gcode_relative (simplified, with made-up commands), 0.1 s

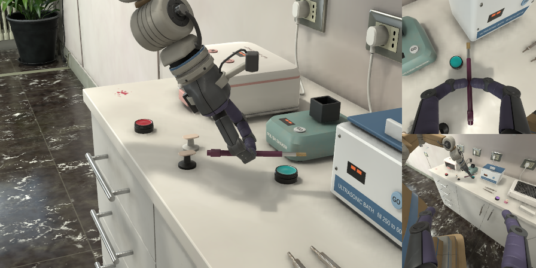R 275 21 1154, 14 85 -50, 99 -17 -1, 126, tips 0 -74 146, 0 74 147. L 383 584 914, 53 16 -83, 29 -96 0, 3, tips 0 11 130, 0 -9 130. Camera 615 -176 1286, -35 85 -39, 92 38 0

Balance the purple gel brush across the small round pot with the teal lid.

T1 G91 G1 X0.3 Y0.2 Z-0.1
T2 G91 G1 X7.5 Y10.5 Z-5.2 A-0.3 B0.1 C2.3 S0.0
